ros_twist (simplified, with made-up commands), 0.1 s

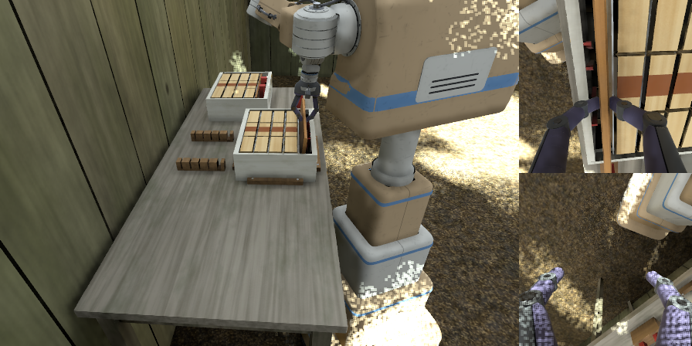R 340 -309 235, 0 0 -100, -30 95 0, 111, tips 0 -64 147, 0 63 147. L 357 143 160, 3 8 -100, 37 92 8, 6, tips 0 11 145, 0 -12 146. Base. Camera -682 622 728, 78 -22 -58, -30 -95 -4

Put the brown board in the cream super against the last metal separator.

right_twist: {linear: {x: 0.000, y: 0.000, z: 0.000}, angular: {x: 0.00, y: 0.00, z: 0.00}}
right_gripper: {position: 0.110}
right_thumb: {thumb_x: 0.000, thumb_y: 0.000, thumb_z: 0.000}
right_index: {index_x: 0.000, index_y: 0.000, index_z: 0.000}
left_twist: {linear: {x: 0.011, y: 0.000, z: -0.098}, angular: {x: 0.33, y: -0.12, z: 0.00}}
left_gripper: {position: 0.000}
left_thumb: {thumb_x: 0.000, thumb_y: 0.000, thumb_z: 0.000}
left_index: {index_x: 0.000, index_y: 0.000, index_z: 0.000}
cmd_vel: {linear: {x: 0.000, y: 0.000}, angular: {z: 0.00}}
